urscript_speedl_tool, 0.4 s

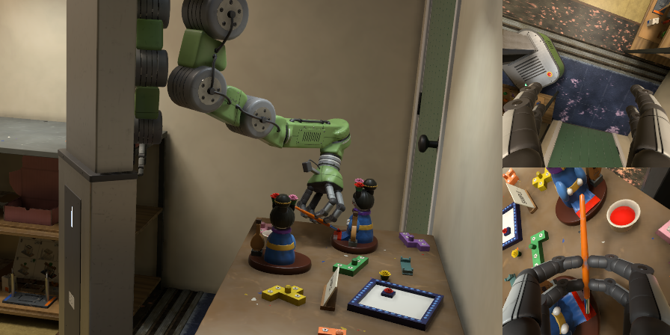R 199 522 1608, -18 81 -56, -68 31 67, 5, tips 18 -11 129, 18 9 129, -18 10 129, -18 -11 129. L -347 525 2104, 0 100 0, -10 0 100, 126, tips 18 74 147, 18 -74 147, -18 -74 147, -18 74 147. Base. Camera 1385, 1 23 97, 100 -6 0

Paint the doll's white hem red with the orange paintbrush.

speedl(in_tool([0.035, -0.031, 0.031, 0.00, 0.00, 0.00]), a=5) # right
rq_move(255) # right
set_thumb([0.000, 0.000, 0.000]) # right
set_index([0.000, 0.000, 0.000]) # right
set_middle([0.000, 0.000, 0.000]) # right
set_ring([0.000, 0.000, 0.000]) # right
speedl(in_tool([0.000, 0.000, 0.000, 0.00, 0.00, 0.00]), a=5) # left
rq_move(0) # left
set_thumb([0.000, 0.000, 0.000]) # left
set_index([0.000, 0.000, 0.000]) # left
set_middle([0.000, 0.000, 0.000]) # left
set_ring([0.000, 0.000, 0.000]) # left
set_base([0.000, 0.000, 0.000])
